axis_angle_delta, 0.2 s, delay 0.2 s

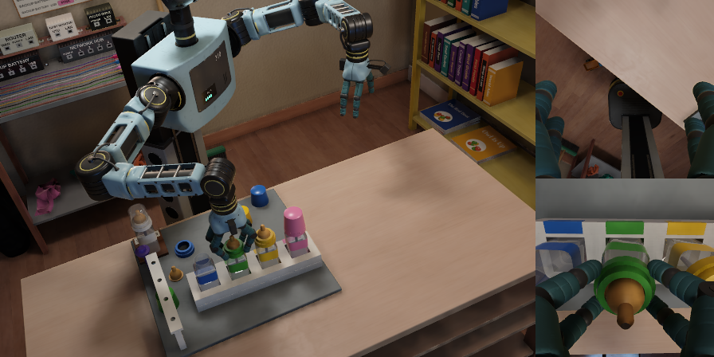R 418 -447 144, -1 0 -100, 66 75 0, 37, tips 19 -26 130, 19 27 131, -19 26 130, -19 -27 130. L 539 91 254, 0 0 -100, 0 -100 0, 112, tips 19 66 131, 19 -66 131, -19 -66 131, -19 66 131. Base. Camera 1000 -1158 1107, -41 64 -64, 88 45 -11

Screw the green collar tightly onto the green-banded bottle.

right position: 0.0 0.0 0.0; rotation: 0.00 0.01 -1.00 17.6; gripper: 3.8; thumb: 0.0 -0.2 0.0; index: 0.0 0.2 0.0; middle: 0.0 0.2 0.0; ring: 0.0 -0.2 0.0
left position: 0.0 0.0 0.0; rotation: 0.96 -0.26 -0.06 0.1
base: 0.0 0.0 0.0
